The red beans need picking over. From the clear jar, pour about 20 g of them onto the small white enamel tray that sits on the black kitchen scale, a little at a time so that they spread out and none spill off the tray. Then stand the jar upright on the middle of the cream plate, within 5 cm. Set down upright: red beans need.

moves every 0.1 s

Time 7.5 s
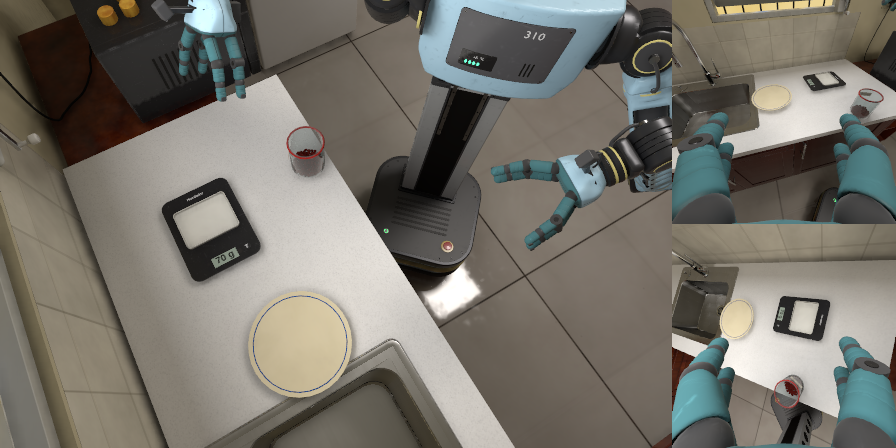C568 R443658381485583446434532568112t519434631i519566631m481566631r481434631e484627478 L573674327414544474473505596112t519566631i519434631m481434631r481566631e664708363

R501499501 L501500501
R499501500500500501500
R496502498499500503500e496504499
R490506495499501506500e492509499
R483509492498501510500e491510498
R476513489497501515500
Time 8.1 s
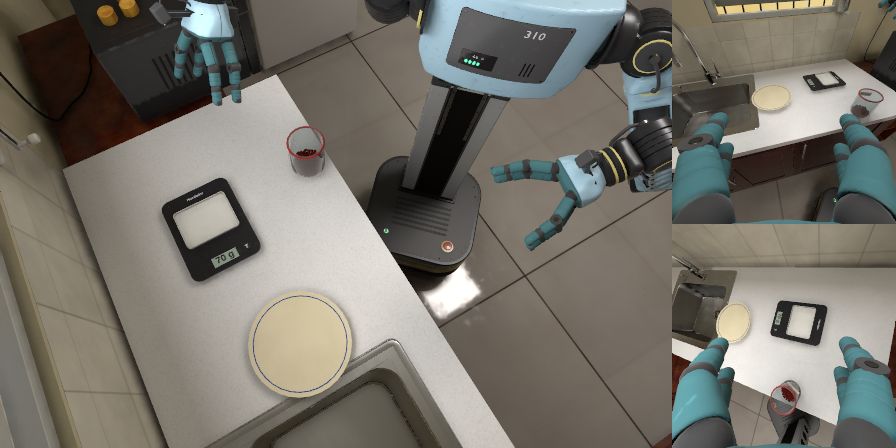C568 R440660380481582446433529568112t519434631i519566631m481566631r481434631e482629478 L573674327414544474473505596112t519566631i519434631m481434631r481566631e664708363

R471515488496500519500
R469517489496500522500
R470518492496499524500
R474518494496498524500 L502499501
R477518497497496525500
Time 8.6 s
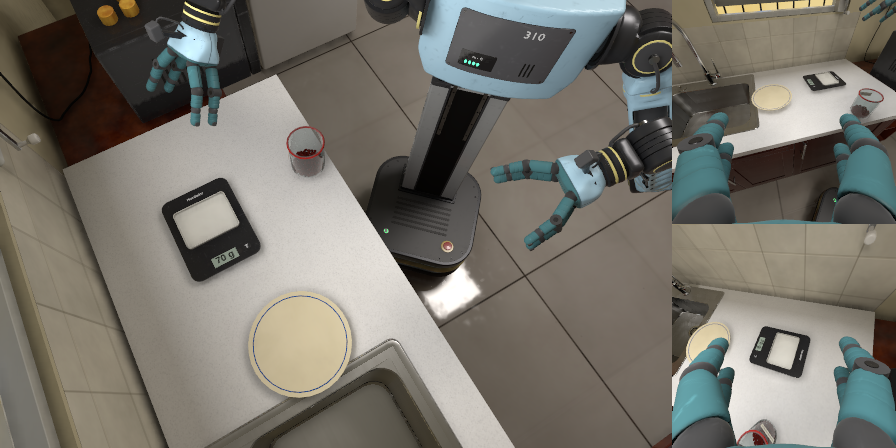C568 R427666375460571442426513567112t519434631i519566631m481566631r481434631e481629477 L573674326414544474473505596112t519566631i519434631m481434631r481566631e664708363

R482519499497494524500
R486520500498492524500
R492522502498490523500
R499525503498488521500
R507527505498485518500
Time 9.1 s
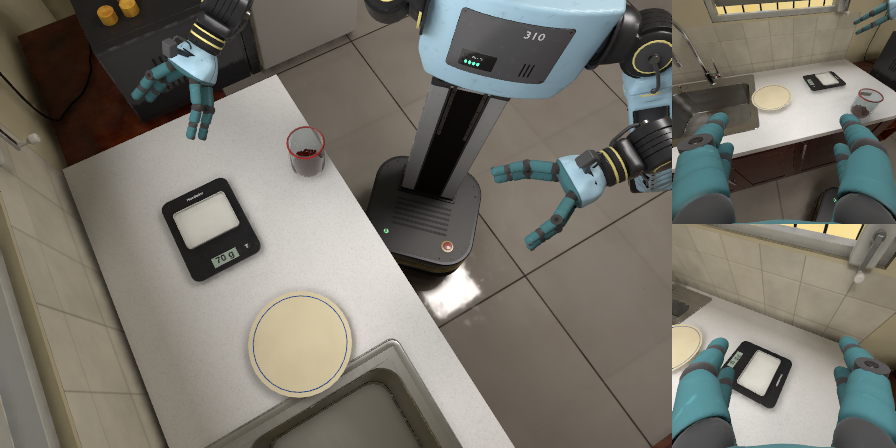C568 R421675375446553435419490558112t519434631i519566631m481566631r481434631e482629479 L573674326414544474473505596112t519566631i519434631m481434631r481566631e664708362

R514529507499482516500
R522531509499480513500
R528532511499478509500
R534532512499477505500
R538532514500476502500
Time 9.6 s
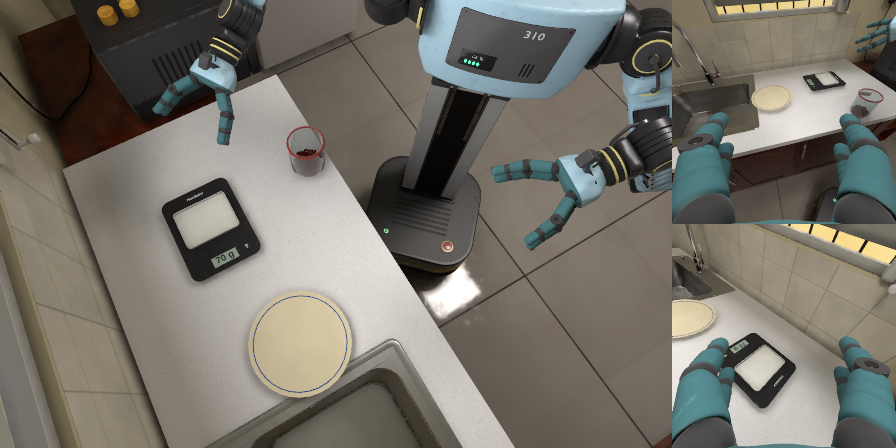C568 R427685377456544422410477538112t519434631i519566631m481566631r481434631e486635484 L573674327414544474474505596112t519566631i519434631m481434631r481566631e664708362

R542530516500476499500
R544528518500476497500e504465486
R546525521500476495500e500461478
R548522523500476493500
R549520524500477492500e494467472
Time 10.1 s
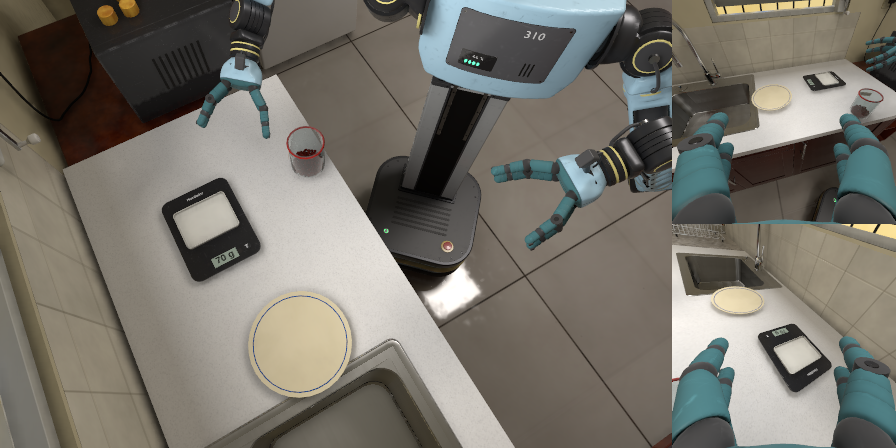C568 R447698384487544411402480504112t519434631i519566631m481566631r481434631e488624480 L573674327414544474473505596112t519566631i519434631m481434631r481566631e664708363

R550517525500477490500e491471471
R550514527500478490500e488473467
R549510527499479489500e486476465
R545506526498482489500e485481466
R539502522497485490500e485487469
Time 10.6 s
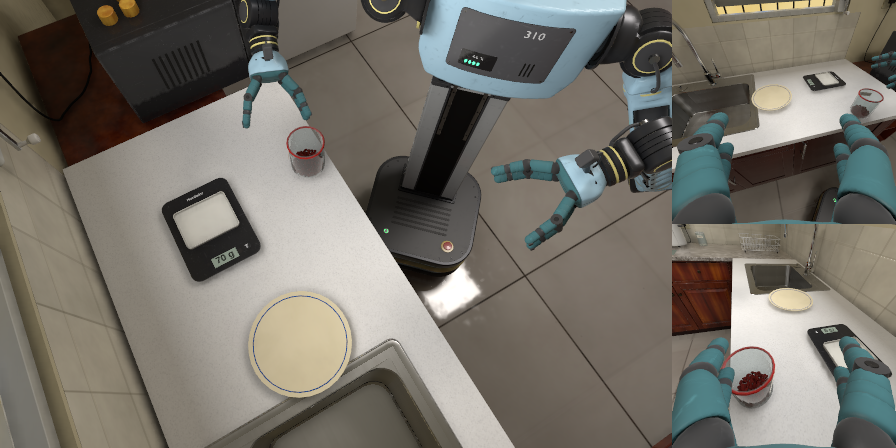C568 R467703394519542411403492476112t519434631i519566631m481566631r481434631e484613468 L573674327414544474473505596112t519566631i519434631m481434631r481566631e664708363

R530500517497489491500e487491475
R521499512498492493500e490495480
R513499508e493497486
hold
hold
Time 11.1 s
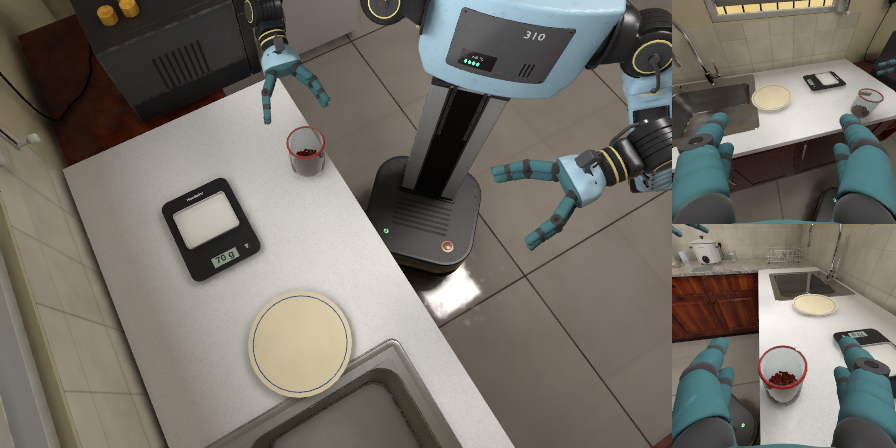C568 R475703399531538413406500466112t519434631i519566631m481566631r481434631e481611461 L573674327414544474473505596112t519566631i519434631m481434631r481566631e664708363

hold
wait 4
R502499501
hold
hold
hold
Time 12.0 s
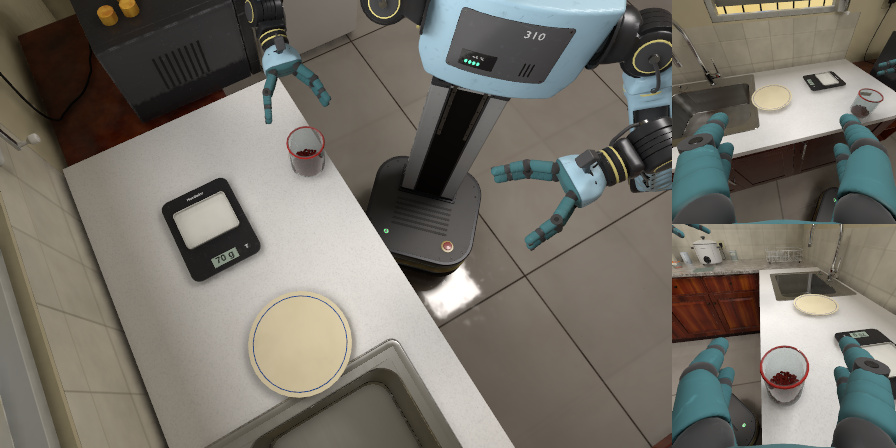C568 R476703399532538413406500466112t519434631i519566631m481566631r481434631e481611460 L573674327414544474473505596112t519566631i519434631m481434631r481566631e664708363

R501500501t500501500i500499500m500499500r500501500
R500505501t500504501i500494502m500494502r500506502
R500513501t500516504i500475505m500475505r500525505
R501527501t500505501i500492502m500492502r500508502
R501539500t500517503i500473503m500473503r500527503
R502549498t500500499i500500499m500500499r500500499
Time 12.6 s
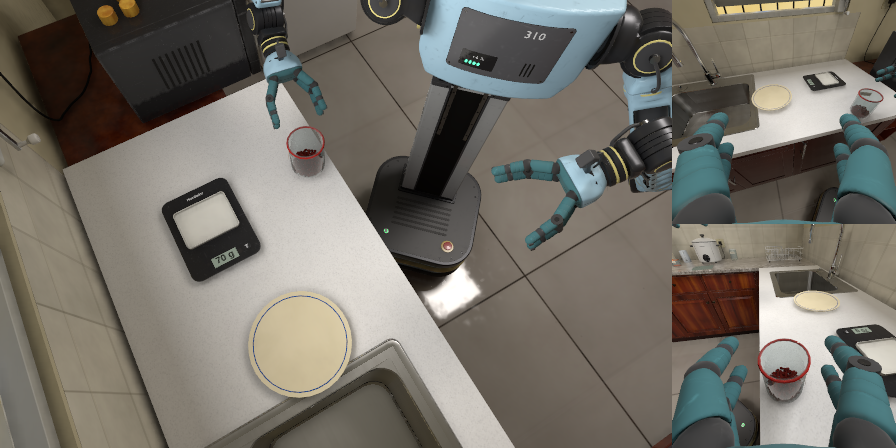C568 R476710399532537413406500466089t519445634i519550635m481550635r481449635e476616461 L574674327414544474473505596112t519566631i519434631m481434631r481566631e664708363

R503554495t500493497i500512496m500512496r500488496
R506554489
R509550484
R510541479i500506498m500506498r500494498
R511531478t500499500
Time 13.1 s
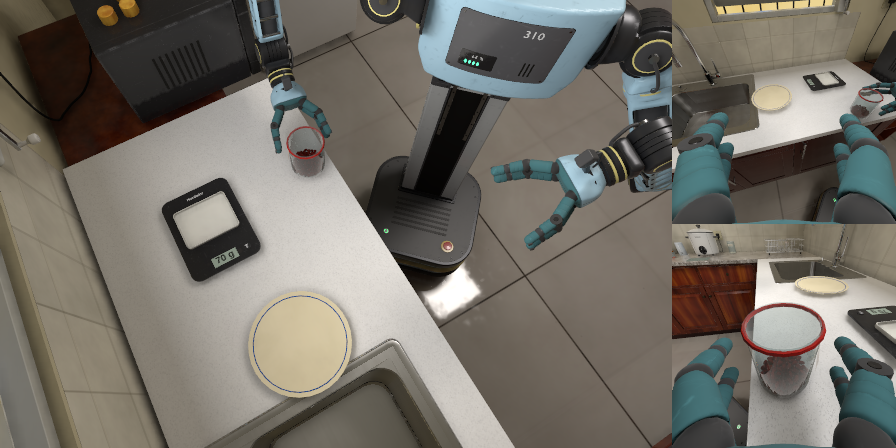C568 R477730395532537413406500466107t519438631i519561631m481561631r481439631e464636459 L573674327414544474473505596112t519566631i519434631m481434631r481566631e664708363

R509520480
R507511485
hold
R503502497
hold
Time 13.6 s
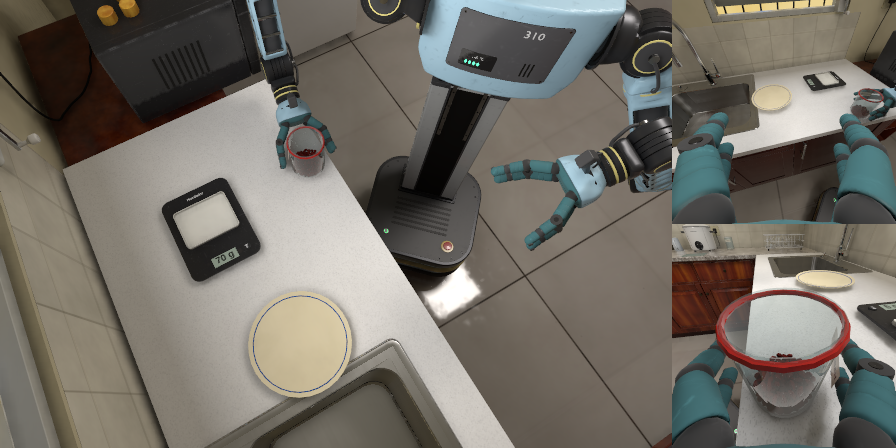C568 R480736389532538413406500466108t519438631i519562631m481562631r481438631e461642457 L573674326414544474473505596112t519566631i519434631m481434631r481566631e664708363

hold
hold
Rt500505500i500495500m500495500r500505500
hold
Rt500505500i500495500m500495500r500505500
Rt500505500i500495500m500495500r500505500
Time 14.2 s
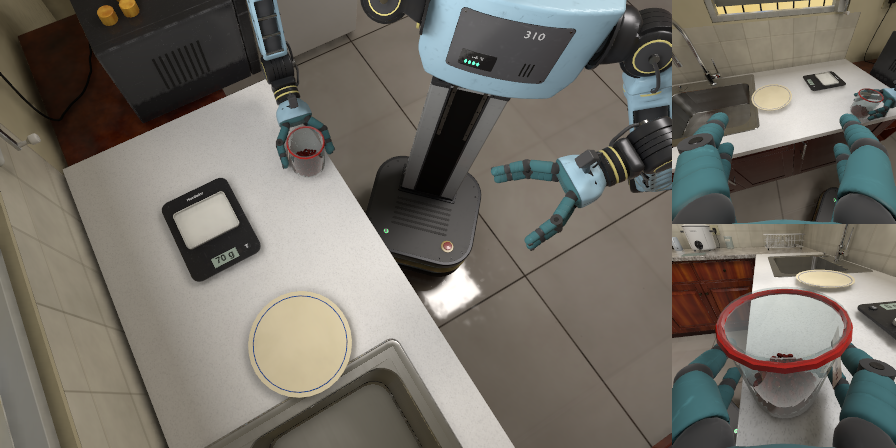C568 R480736389532538413406500466099t519443631i519557631m481557631r481443631e461642457 L573674327414544474473505596112t519566631i519434631m481434631r481566631e664708363

Rt500505500i500495500m500495500r500505500
Rt500505500i500495500m500495500r500505500
Rt500505500i500495500m500495500r500505500
Rt500505500i500495500m500495500r500505500
Rt500505500i500495500m500495500r500505500
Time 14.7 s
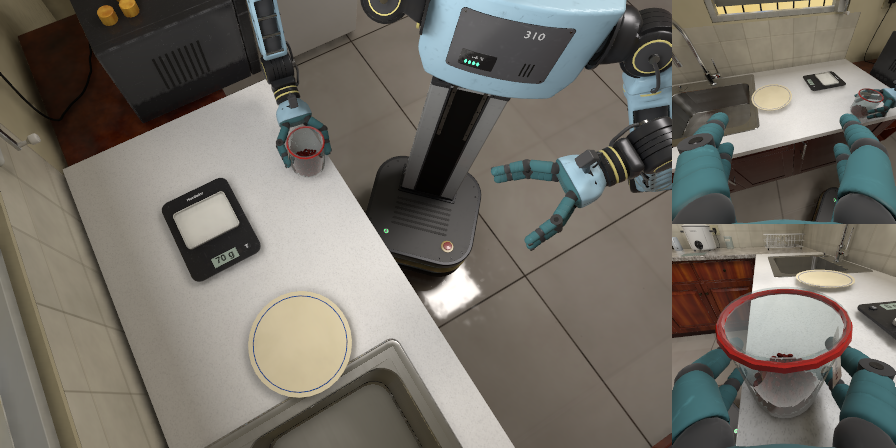C568 R480736389532538413406500466083t519451631i519550631m481550631r481450631e461642457 L573674327414544474473505596112t519566631i519434631m481434631r481566631e664708363

Rt500505500i500495500m500495500r500505500
Rt500505500i500495500m500495500r500505500
Rt500505500i500495500m500495500r500505500
Rt500500501i500499500m500499500r500501500
Rt500506500i500490500m500490500r500510500
Rt500513499i500480499m500480499r500520499
Rt500519498i500472497m500471497r500528497
